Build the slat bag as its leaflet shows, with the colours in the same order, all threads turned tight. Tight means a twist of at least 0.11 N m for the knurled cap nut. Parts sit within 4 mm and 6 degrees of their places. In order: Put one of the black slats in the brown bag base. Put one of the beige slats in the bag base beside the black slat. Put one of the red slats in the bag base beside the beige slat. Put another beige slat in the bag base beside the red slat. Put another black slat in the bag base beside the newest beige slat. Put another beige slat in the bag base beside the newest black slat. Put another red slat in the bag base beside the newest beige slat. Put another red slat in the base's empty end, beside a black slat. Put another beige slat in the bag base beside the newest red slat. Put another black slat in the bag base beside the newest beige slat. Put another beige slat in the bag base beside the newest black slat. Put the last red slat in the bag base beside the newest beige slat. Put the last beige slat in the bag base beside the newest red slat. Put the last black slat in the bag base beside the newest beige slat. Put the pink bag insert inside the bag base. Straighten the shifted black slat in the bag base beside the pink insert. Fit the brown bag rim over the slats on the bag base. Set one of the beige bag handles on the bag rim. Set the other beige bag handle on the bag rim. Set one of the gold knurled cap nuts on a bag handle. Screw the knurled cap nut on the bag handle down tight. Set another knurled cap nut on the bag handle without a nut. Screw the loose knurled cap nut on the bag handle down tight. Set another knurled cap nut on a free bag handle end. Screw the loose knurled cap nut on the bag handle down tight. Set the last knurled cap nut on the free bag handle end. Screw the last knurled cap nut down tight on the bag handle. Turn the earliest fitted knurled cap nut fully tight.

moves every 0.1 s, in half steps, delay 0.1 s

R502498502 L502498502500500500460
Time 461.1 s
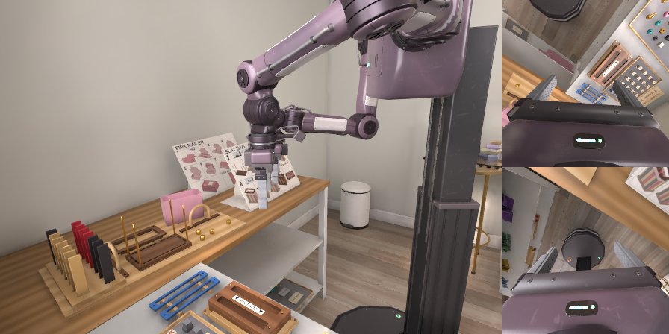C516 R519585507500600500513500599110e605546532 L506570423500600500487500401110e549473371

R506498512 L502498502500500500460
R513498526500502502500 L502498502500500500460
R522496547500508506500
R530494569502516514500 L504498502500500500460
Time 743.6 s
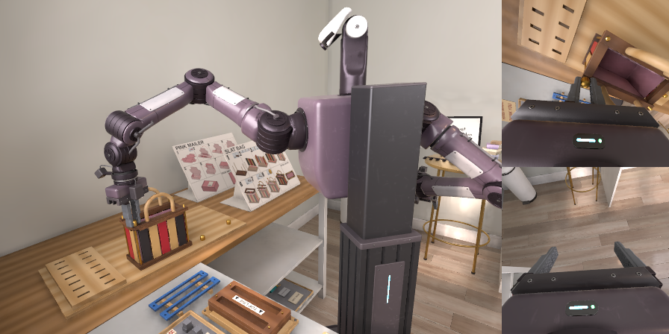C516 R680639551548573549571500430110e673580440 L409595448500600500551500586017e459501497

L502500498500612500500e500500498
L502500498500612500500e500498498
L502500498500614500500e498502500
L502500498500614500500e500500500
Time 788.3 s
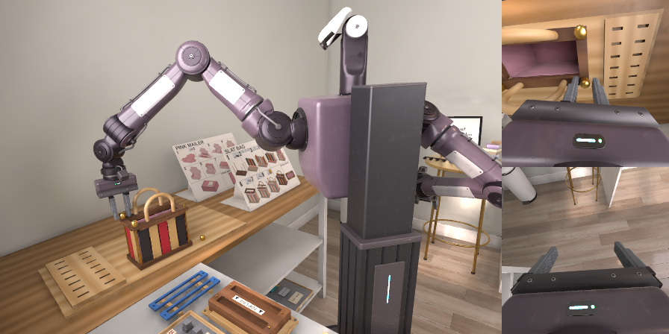C516 R680639551548573549571500430110e673580440 L394596463500600500419500441026e462483473

L504498497
hold
hold
hold
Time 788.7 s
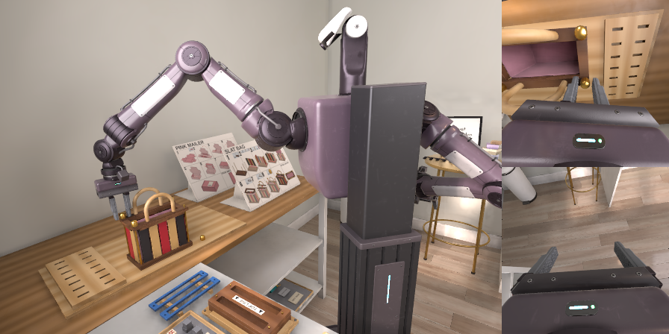C516 R680639551548573549571500430110e673580440 L395596463500600500419500441021e462483473

hold
L500498498500508502500
L500498498500548502500
L500498498500590500500
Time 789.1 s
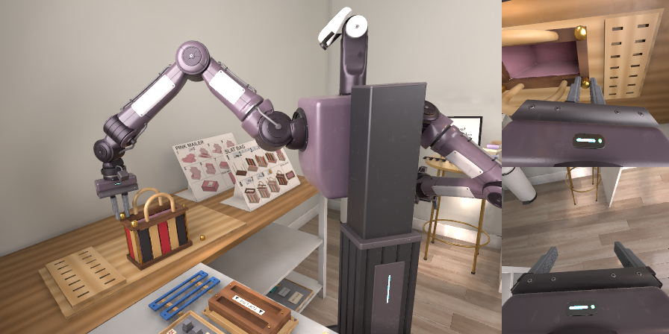C516 R680639551548573549571500430110e673580440 L395596463500600500418500443017e462483473

L502498498500608500500
L502498498500610500500
L502498500500610500500
L502498500500612500500
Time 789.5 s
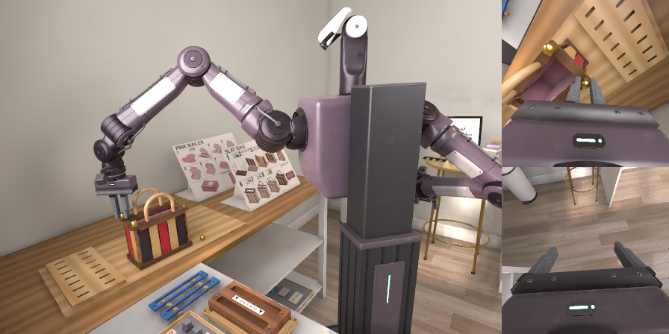C516 R680639552548573549571500430110e673580440 L394596463500600500401500514017e461487480

L502498498500612500500
L504498497500612500500
L504498497500610500500
L504498497500610500500
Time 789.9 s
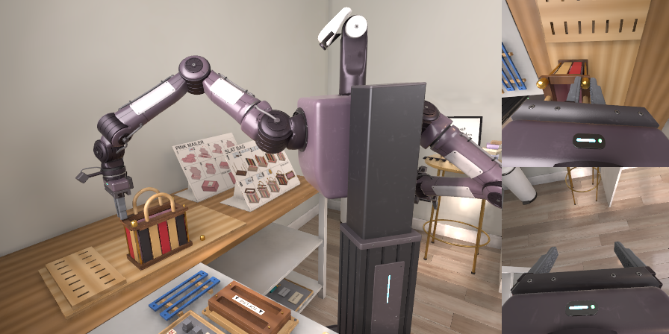C516 R680639552548573549571500430110e673580440 L394596463500600500445500584017e459492487

L504498497500612500500
L504498497500612500500
L504498497500612500500
L504498497500612500500
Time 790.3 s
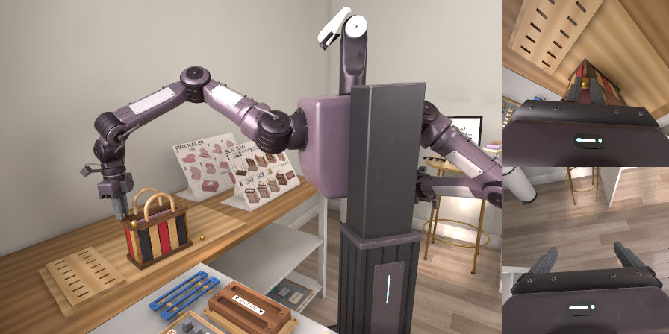C516 R680639551548573549571500430110e673580440 L394596463500600500526500597017e458499493

L502498498500610500500e496520511
L502498498500610500500e498508502
L502498498500612500500e500502500
L502498498500612500504e500504502
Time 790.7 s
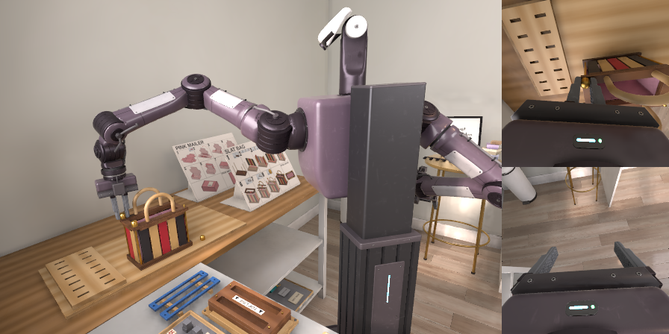C516 R680639552548573549571500430110e673580440 L394596463500600500589500545017e457504496

L502498498500612500500e500498498
L502498498500612500500e498500498
L502498498500612500500e498502500
L502498498500612500500e500498498
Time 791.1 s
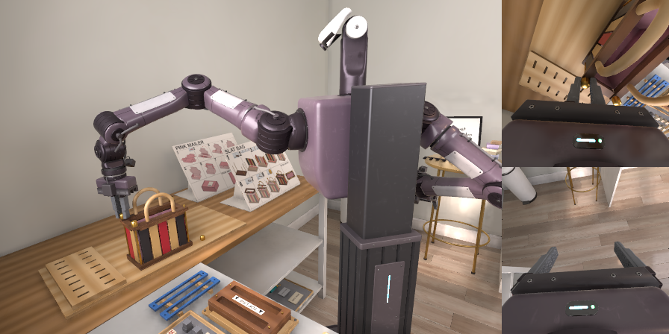C516 R680639551548573549571500430110e673580440 L395596463500600500593500463017e457504496

L500498498500612500500e499496496
L500498498500612500500e498502498
L500498498500610500500e500502500
L502498498500612500500e498506502
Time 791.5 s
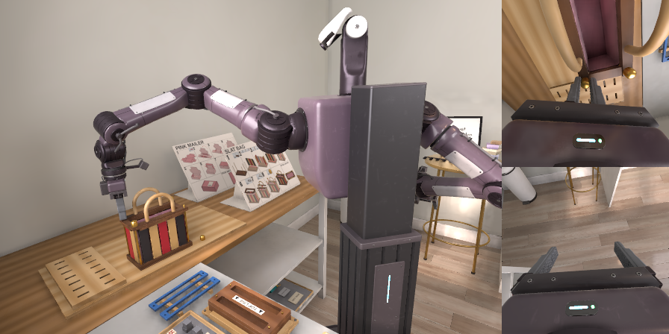C516 R680639551548573549571500430110e673580440 L395596463500600500534500406017e457504496

L500498498500612500500
L500498498500604500500
L500498500500566500500
L502498500
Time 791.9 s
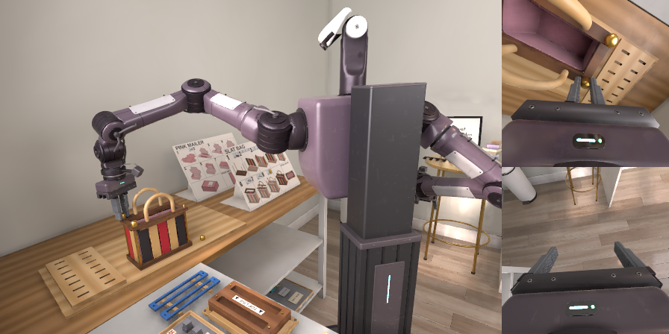C516 R680639551548573549571500430110e673580440 L395596463500600500454500411017e456508498

hold
hold
L502498500500500502510
L502498500500500502509
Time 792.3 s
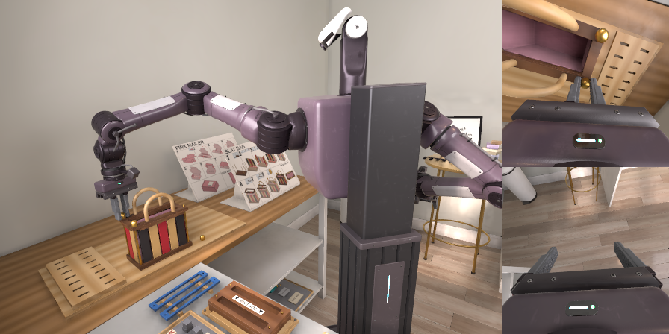C516 R680639551548573549571500430110e673580440 L394596463500600500445500416017e456509498

hold
hold
hold
hold
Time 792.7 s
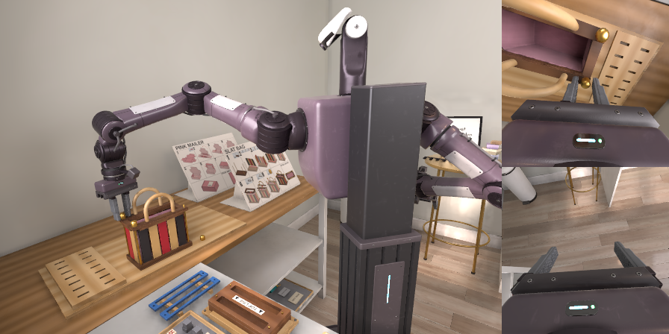C516 R680639551548573549571500430110e673580440 L394596463500600500445500416026e457509499

L502498498500492500500
L502498498500454500500
L502498498500412500500e503472485
L502498498500392500500
